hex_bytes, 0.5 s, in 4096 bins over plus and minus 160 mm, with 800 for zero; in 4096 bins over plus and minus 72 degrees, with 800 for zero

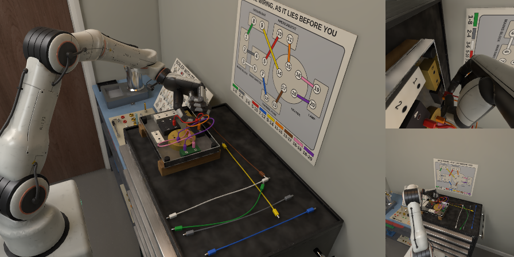R 19 654 901, 26 60 -76, 95 0 33, 0, tips 24 53 154, 26 79 157, 9 64 90, -15 61 80, -31 59 73. Base. Camera 740, 0 60 80, 100 0 0

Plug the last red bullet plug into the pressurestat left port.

84B7E37D5800800800FFF80C8377F080E7D67ED8008008008008008007F98007EE800800800
